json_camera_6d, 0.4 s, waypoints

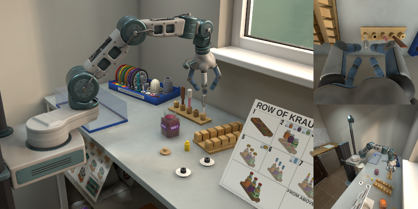R 205 -76 1538, 12 85 50, 10 -52 85, 42, tips 0 -31 157, 30 0 158, 0 30 158, -31 0 158. Base. Camera 701, -1 -92 -39
{"arm": {"position": [0.205, -0.076, 1.538], "rotation": [-0.988, 0.051, 0.149, 0.101, -0.517, 0.850], "gripper": 0.042, "thumb": [0.000, -0.031, 0.157], "index": [0.030, 0.000, 0.158], "middle": [0.000, 0.030, 0.158], "ring": [-0.031, 0.000, 0.158]}, "base": [0.000, 0.000, 0.000]}

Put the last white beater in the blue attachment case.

{"arm": {"position": [0.206, -0.030, 1.558], "rotation": [-0.987, 0.052, 0.150, 0.102, -0.517, 0.850], "gripper": 0.042, "thumb": [0.000, -0.031, 0.157], "index": [0.030, 0.000, 0.158], "middle": [0.000, 0.030, 0.158], "ring": [-0.031, 0.000, 0.158]}, "base": [0.000, 0.000, 0.000]}
